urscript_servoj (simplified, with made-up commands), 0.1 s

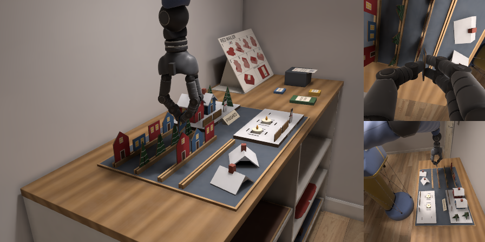R joints 105 13 -112 97 -71 14 -22, 734 59 178, -4 -1 -100, -96 -27 4, 0, tips 0 -10 176, 15 9 177, -15 9 178. Torso joints 778. Base. Camera 197 791 513, 55 -75 -37, -81 -58 -4
servoj([1.8328, 0.2203, -1.9552, 1.6989, -1.2306, 0.2465, -0.3760])
rq_move(255)
set_thumb([0.000, -0.010, 0.176])
set_index([0.015, 0.009, 0.177])
set_middle([-0.015, 0.009, 0.178])
set_torso([0.778])
set_base([0.000, 0.000, 0.0000])

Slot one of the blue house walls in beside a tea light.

servoj([1.8612, 0.2979, -1.9841, 1.7714, -1.2269, 0.2480, -0.5396])
set_thumb([0.000, 0.013, 0.163])
set_index([0.015, -0.009, 0.169])
set_middle([-0.015, -0.010, 0.168])
set_base([0.000, 0.000, 0.0002])
